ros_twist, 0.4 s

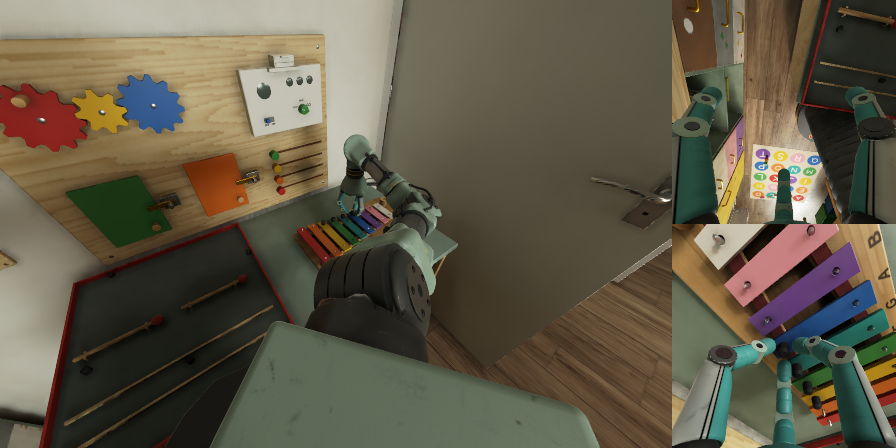R 163 -743 69, 0 0 -100, 25 97 0, 23, tips 0 -20 146, 17 10 146, -17 10 146. L 577 117 291, 0 0 -100, 0 -100 0, 142, tips 0 82 147, 71 -41 147, -71 -41 147. Base. Head -75 41. Camera 46 -84 591, 20 -72 -66, -96 -27 0

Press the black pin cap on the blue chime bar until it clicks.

right_twist: {linear: {x: 0.002, y: 0.000, z: 0.014}, angular: {x: 0.00, y: 0.00, z: 0.00}}
right_gripper: {position: 0.024}
right_thumb: {thumb_x: 0.000, thumb_y: 0.000, thumb_z: 0.000}
right_index: {index_x: 0.000, index_y: 0.000, index_z: 0.000}
right_middle: {middle_x: 0.000, middle_y: 0.000, middle_z: 0.000}
left_twist: {linear: {x: 0.000, y: 0.000, z: 0.000}, angular: {x: 0.00, y: 0.00, z: 0.00}}
left_gripper: {position: 0.142}
left_thumb: {thumb_x: 0.000, thumb_y: 0.000, thumb_z: 0.000}
left_index: {index_x: 0.000, index_y: 0.000, index_z: 0.000}
left_middle: {middle_x: 0.000, middle_y: 0.000, middle_z: 0.000}
cmd_vel: {linear: {x: 0.000, y: 0.000}, angular: {z: 0.000}}
head: {pan: 0.00, tilt: 0.00}
